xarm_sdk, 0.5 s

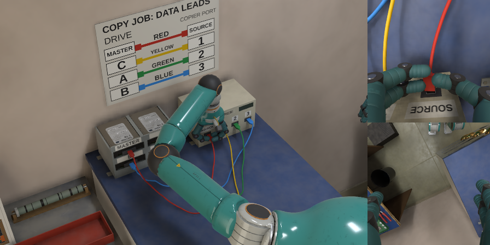R 332 -164 325, 0 0 -100, 0 100 0, 126, tips 0 -75 146, 12 74 147, -12 74 147. L 598 297 37, 8 -1 -100, -24 97 -3, 4, tips 0 12 129, 12 -6 130, -12 -11 131. Base. Camera -852 406 1290, 78 -1 -63, -4 -100 -4
right.set_servo_cartesian([331.7, -164.0, 324.7, 179.8, 0.2, 179.9])
right.set_gripper_position(850)
right.move_thumb(0.0, -74.9, 145.6)
right.move_index(11.5, 73.6, 146.7)
right.move_middle(-11.5, 73.6, 146.7)
left.set_servo_cartesian([598.5, 297.2, 37.2, -178.2, 4.5, -166.0])
left.set_gripper_position(24)
left.move_thumb(0.0, 12.3, 128.6)
left.move_index(11.5, -5.8, 129.7)
left.move_middle(-11.5, -11.0, 131.1)
base.move(0.0, 0.0, 0.0)

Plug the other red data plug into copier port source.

right.set_servo_cartesian([334.3, -163.3, 324.0, 179.9, 0.0, 179.9])
left.set_servo_cartesian([601.5, 295.3, 37.1, -178.3, 4.7, -165.4])
left.set_gripper_position(109)
left.move_thumb(0.0, 19.2, 129.6)
left.move_index(11.5, -18.2, 130.3)
left.move_middle(-11.5, -18.4, 130.4)
base.move(0.1, 0.0, 0.0)
